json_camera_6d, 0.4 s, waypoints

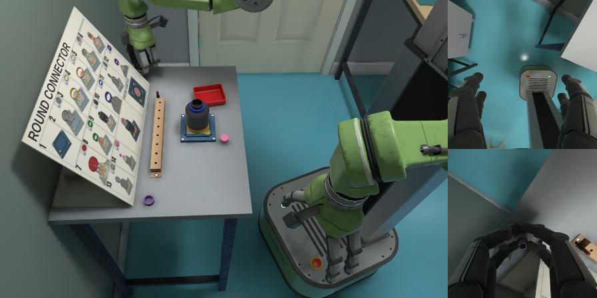R -239 -253 1051, -4 58 81, 63 64 -43, 2, tips 18 -11 145, 18 7 144, -18 14 146, -18 -15 146. L 162 147 608, -4 58 81, -40 -75 52, 126, tips 18 74 147, 18 -74 147, -18 -74 147, -18 74 147. Base. Camera 749, 4 -58 -81
{"right": {"position": [-0.239, -0.253, 1.051], "rotation": [0.773, -0.498, 0.392, 0.633, 0.642, -0.432], "gripper": 0.002, "thumb": [0.018, -0.011, 0.145], "index": [0.018, 0.007, 0.144], "middle": [-0.018, 0.014, 0.146], "ring": [-0.018, -0.015, 0.146]}, "left": {"position": [0.162, 0.147, 0.608], "rotation": [-0.917, 0.302, -0.260, -0.396, -0.754, 0.524], "gripper": 0.126, "thumb": [0.018, 0.074, 0.147], "index": [0.018, -0.074, 0.147], "middle": [-0.018, -0.074, 0.147], "ring": [-0.018, 0.074, 0.147]}, "base": [0.000, 0.000, 0.000]}

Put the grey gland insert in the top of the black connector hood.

{"right": {"position": [-0.238, -0.260, 1.043], "rotation": [0.773, -0.499, 0.392, 0.633, 0.642, -0.432], "gripper": 0.000, "thumb": [0.018, -0.003, 0.142], "index": [0.018, -0.002, 0.139], "middle": [-0.018, -0.002, 0.139], "ring": [-0.018, 0.001, 0.139]}, "left": {"position": [0.162, 0.148, 0.608], "rotation": [-0.917, 0.302, -0.260, -0.396, -0.754, 0.524], "gripper": 0.126, "thumb": [0.018, 0.074, 0.147], "index": [0.018, -0.074, 0.147], "middle": [-0.018, -0.074, 0.147], "ring": [-0.018, 0.074, 0.147]}, "base": [0.000, 0.000, 0.000]}
